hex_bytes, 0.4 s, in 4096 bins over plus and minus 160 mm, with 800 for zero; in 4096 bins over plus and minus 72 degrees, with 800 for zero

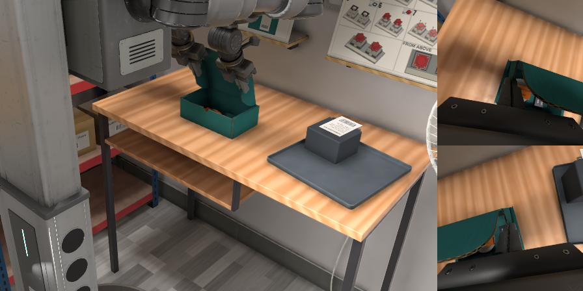R 108 634 1421, 33 86 39, 74 2 -67, 2. L -40 634 1536, 30 86 41, 83 -3 -55, 2. Base. Camera 1584, 2 51 86, 100 -5 0

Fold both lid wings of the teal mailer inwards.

6848288B481A9737C6FFF6917D68AC7DF971830FF0800800800
